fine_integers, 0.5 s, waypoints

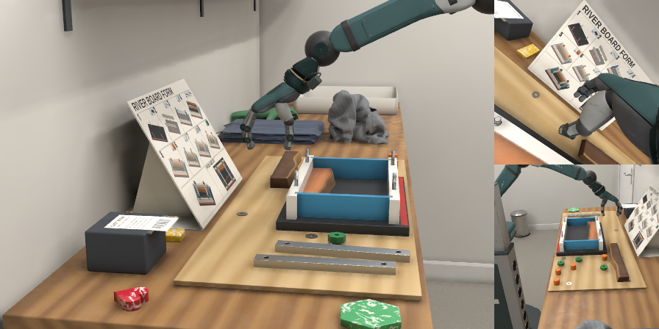R 87 -673 152, 0 0 -100, 2 -100 0, 66, tips 15 6 124, 21 87 125, 4 87 126. Base. Camera 1590 -407 462, -95 -20 -23, -20 98 -1
8680,-67294,15150,31381,289,-10,6578,1509,645,12413,2091,8710,12549,425,8736,12562,0,0,0

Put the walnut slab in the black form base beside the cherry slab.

8697,-67284,15165,31377,279,-27,6642,1512,636,12493,2087,8724,12549,430,8749,12565,-4512,-10,48
